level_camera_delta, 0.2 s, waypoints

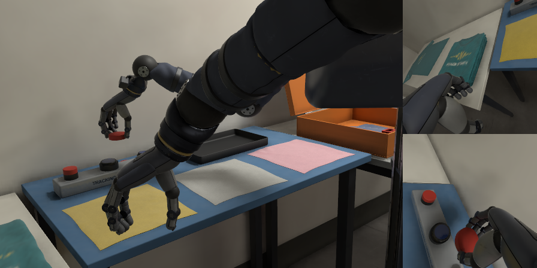R -273 306 1176, -1 100 1, -96 -2 29, 47, tips 15 14 124, 22 76 125, 4 77 125, -13 68 122, -28 71 109. L -102 298 584, 0 100 0, 98 0 -21, 57, tips 15 -10 124, 21 -83 126, 4 -83 125, -13 -83 122, -28 -85 109. Base. Camera 441, -1 26 96, 100 6 0

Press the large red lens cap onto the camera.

R484500487499496501485t502532492i499480495m501487497r500497499l500500500 L500500500500500500499i500500500m500500500r500500500l500500500 B500500500
